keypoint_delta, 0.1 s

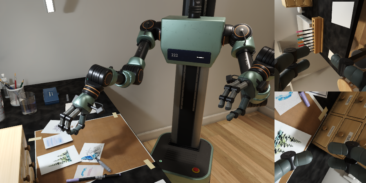R -238 440 632, -44 68 -59, -19 -71 -67, 20, tips 0 -19 129, 12 18 131, -12 18 131. L 265 317 570, -69 49 -54, 48 86 17, 32, tips 0 25 146, 12 -24 147, -12 -24 147. Camera 568, 0 41 91, 100 0 0

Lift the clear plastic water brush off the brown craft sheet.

R501496494566520502555534505t500500500i500500500m500500500 L454481478491522549481519542t500500500i500500500m500500500
